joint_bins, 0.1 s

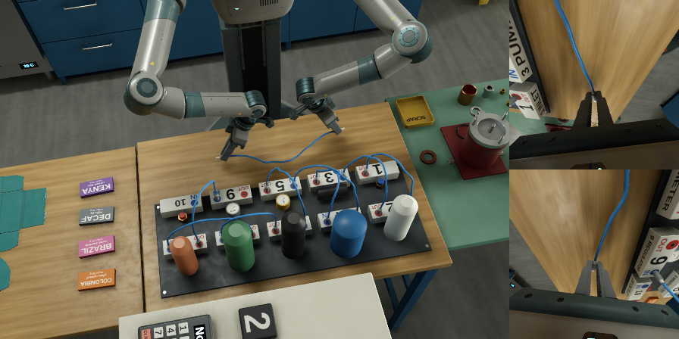R joints 79 23 -114 114 69 -96 19, 474 -185 855, 4 -44 -90, 97 -18 13, 12. L joints 85 25 -122 119 73 -88 27, 442 217 857, -2 44 -90, -95 -29 -12, 12. Torso joints 794. Base. Camera 1494 -179 2326, -54 5 -84, 17 98 -5

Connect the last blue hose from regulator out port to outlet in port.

129 140 131 135 121 135 131 0 128 128 134 130 124 132 137 1 128 128 128 128
